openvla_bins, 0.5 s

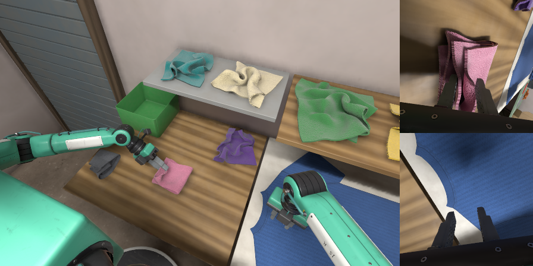R 247 266 652, 2 67 75, 78 46 -43, 36. L -154 147 890, 67 67 32, 62 -27 -74, 30. Base. Camera 808, -1 -66 -75

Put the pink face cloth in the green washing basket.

128 128 128 128 128 128 84 122 125 129 128 127 129 69 128 128 128
